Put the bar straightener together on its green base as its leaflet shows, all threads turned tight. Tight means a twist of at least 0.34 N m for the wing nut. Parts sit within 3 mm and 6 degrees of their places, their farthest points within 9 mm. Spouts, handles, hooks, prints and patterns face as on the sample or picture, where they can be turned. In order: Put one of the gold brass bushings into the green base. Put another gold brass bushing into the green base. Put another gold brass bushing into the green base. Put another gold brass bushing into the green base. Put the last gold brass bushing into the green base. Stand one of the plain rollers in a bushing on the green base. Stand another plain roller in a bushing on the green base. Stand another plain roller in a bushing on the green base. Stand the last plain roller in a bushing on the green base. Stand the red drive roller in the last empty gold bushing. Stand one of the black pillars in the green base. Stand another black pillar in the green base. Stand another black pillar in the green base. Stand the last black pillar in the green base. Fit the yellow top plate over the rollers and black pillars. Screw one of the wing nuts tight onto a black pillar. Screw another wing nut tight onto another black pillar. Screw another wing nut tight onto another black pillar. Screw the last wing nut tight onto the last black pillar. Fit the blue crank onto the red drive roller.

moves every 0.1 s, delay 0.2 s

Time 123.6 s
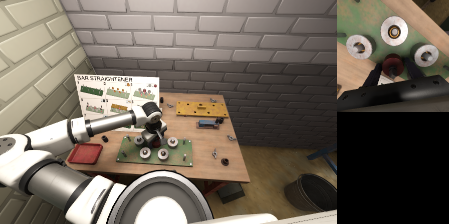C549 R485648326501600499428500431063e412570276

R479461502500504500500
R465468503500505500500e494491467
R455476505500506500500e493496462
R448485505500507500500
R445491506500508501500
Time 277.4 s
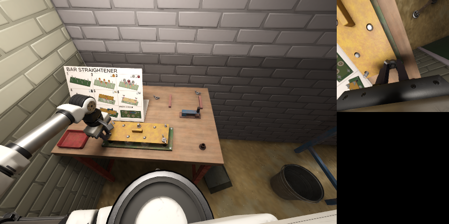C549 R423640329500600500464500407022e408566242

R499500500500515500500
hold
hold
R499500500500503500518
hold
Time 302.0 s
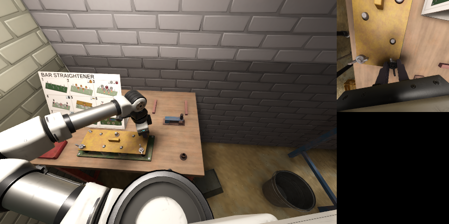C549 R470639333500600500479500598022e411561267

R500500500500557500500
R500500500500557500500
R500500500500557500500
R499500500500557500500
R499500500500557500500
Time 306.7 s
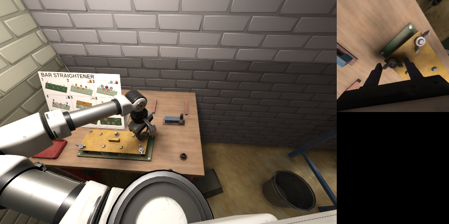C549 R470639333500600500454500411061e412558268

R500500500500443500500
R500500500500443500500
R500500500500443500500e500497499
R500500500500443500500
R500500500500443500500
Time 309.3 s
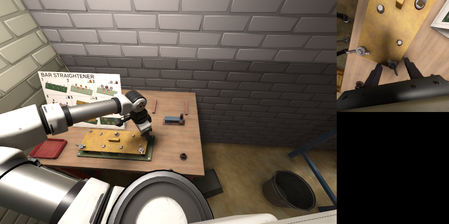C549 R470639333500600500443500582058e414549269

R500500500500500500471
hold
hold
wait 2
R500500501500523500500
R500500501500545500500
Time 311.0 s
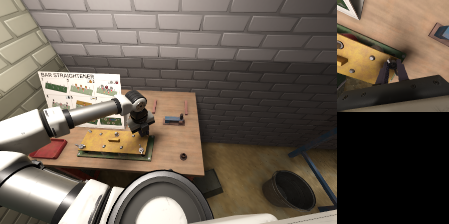C549 R470639333500600500589500546021e412555268

R499500499500557500500
R499500499500557500500
R499500499500557500500
R499500499500557500500
R498500499500557500500
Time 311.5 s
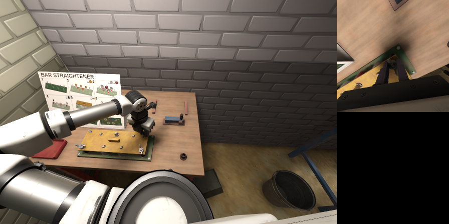C549 R470639333500600500587500450021e412557268

R498500499500557500500
R498500500500557500500
R498500500500557500500e498507498
R498500500500557500500
R498500500500557500500
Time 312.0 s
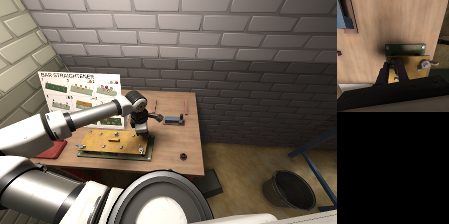C549 R470640333500600500504500400021e411559268

R498500500500557500500
R498500501500557500500
R498500501500557500500
R498500501500557500500
R498500501500557500500
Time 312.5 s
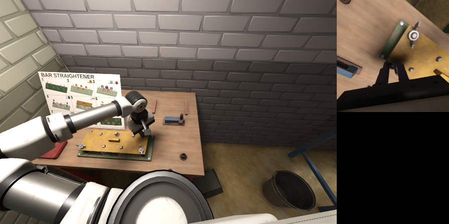C549 R470640333500600500413500451021e411561268

R499500501500556500500e499505499
R499500501500556500500
R499500501500553500539
R499500501500535500500
R499500501500515500500
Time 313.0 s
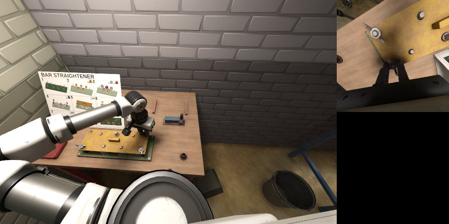C549 R470640333500600500412500547021e410563267

hold
hold
hold
hold
hold
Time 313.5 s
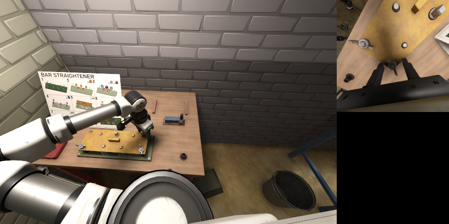C549 R470640333500600500424500565059e410563267

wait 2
R500500500500477500500
R500500500500455500500
R500500500500444500500
R501500500500443500500
R500500500500443500500
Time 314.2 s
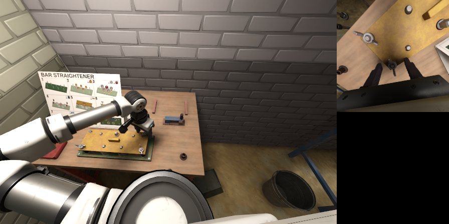C549 R470640333500600500408500539060e410562267

R500500500500443500500e500500500
R500500500500443500500
R500500500500443500500
R500500500500443500500
R500500500500443500500
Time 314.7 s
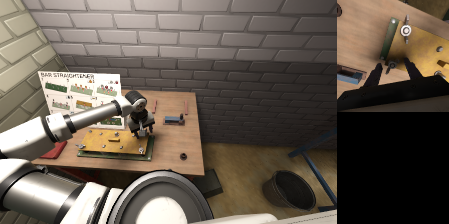C549 R470639333500600500417500444060e411561268

R500500500500443500500
R500500500500443500500
R500500500500443500500
R500499500500443500500e500499500
R500500500500443500500
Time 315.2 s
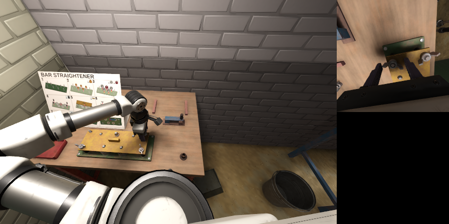C549 R470640333500600500513500401060e411558268

R500500500501443500500
R500500500501443500500
R500500500500443500500
R500500500500443500500
R500500500500443500500
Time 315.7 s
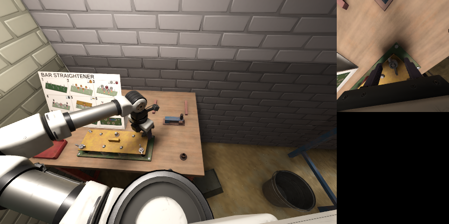C549 R470640333500600500586500449060e411558268

R500500500500443500500
R500500500500443500500
R500500500500443500500
R500500500500443500500e501499501
R500500500500443500500
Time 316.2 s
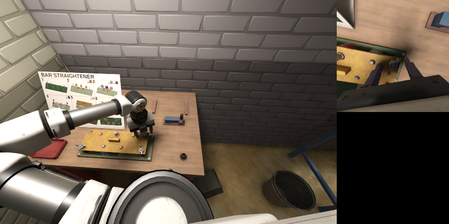C549 R470640333500600500589500545060e412555268

R500500500500443500500
R500500500500443500500
R500500500500443500500
R500500500500443500500
R500500500500446500500
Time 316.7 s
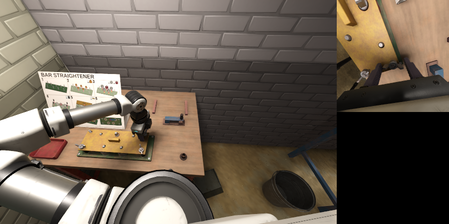C549 R470640333500600500510500600060e413553269

R500500500500465500500
R500500500500486500500
hold
R500500500500500500460
R500500500500500500460
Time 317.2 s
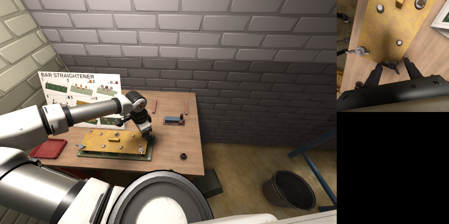C549 R470640333500600500442500582060e414550269

R500500500500500500460
hold
hold
R500500500500500500460
R500500500500500500470
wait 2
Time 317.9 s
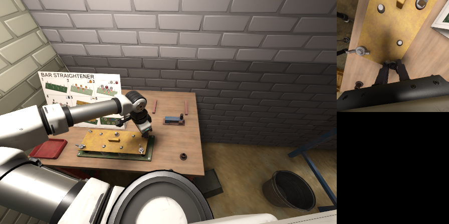C549 R470640333500600500442500582023e414550269

hold
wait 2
R500500501500522500500
R500500501500545500500
R500500501500557500500
R500500500500557500500
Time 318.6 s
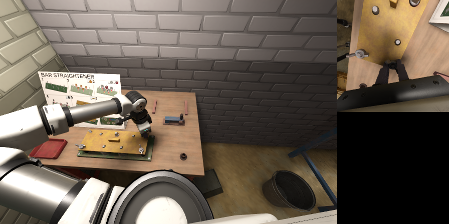C549 R470640333500600500459500591022e414550269

R500500500500557500500
R500500500500557500500e497509498
R500500500500557500500
R500500500500557500500
R500500499500557500500
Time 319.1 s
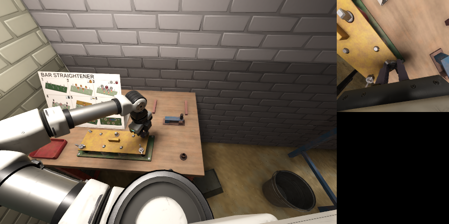C549 R470640333500600500555500584022e413553269

R500500499500557500500
R500500499500557500500
R499500499500557500500
R499500499500557500500
R499500499500557500500
